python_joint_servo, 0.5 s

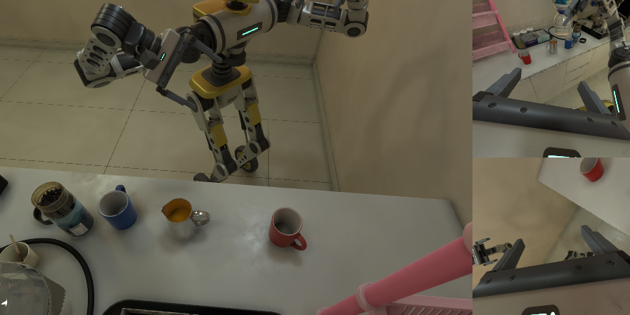R joints 75 97 -30 102 -47 88 28, 344 -367 353, 51 60 -61, 12 -76 -64, 110. L joints 81 36 -17 123 -73 87 3, 312 68 396, 23 -87 -43, -96 -14 -22, 110. Torso joints 404. Camera 777 -654 749, -44 41 -80, 65 76 2
right.servo_j([1.305, 1.686, -0.522, 1.788, -0.821, 1.529, 0.495])
right.gripper.move(0.110)
left.servo_j([1.405, 0.628, -0.297, 2.150, -1.278, 1.513, 0.044])
left.gripper.move(0.110)
torso.move(0.404)

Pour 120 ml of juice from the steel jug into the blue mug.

right.servo_j([1.244, 1.420, -0.539, 1.681, -1.141, 1.697, 0.946])
